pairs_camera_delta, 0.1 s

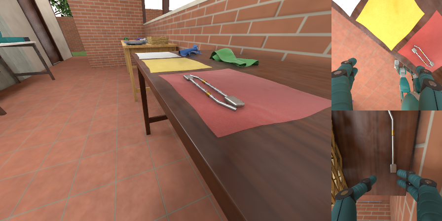R 783 130 -146, 0 82 57, 92 -23 33, 45, tips 0 -31 145, 12 30 146, -12 31 147. L -72 -327 271, 0 83 56, 83 32 -47, 126, tips 0 75 145, 12 -74 147, -12 -74 147. Base. Head 34 34. Camera 109, 0 -83 -56

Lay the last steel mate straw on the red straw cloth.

R: position x=+1 y=+1 z=+1 rotation rx=+0.0 ry=+0.0 rz=-0.1 grip=+1 thumb thumb_x=+0 thumb_y=+0 thumb_z=+0 index index_x=+0 index_y=-1 index_z=-1 middle middle_x=+0 middle_y=+0 middle_z=+0 | L: position x=+0 y=+0 z=+0 | base forward=+0 left=+0 turn_left=+0.0 | head pan=-0.1 tilt=-0.1
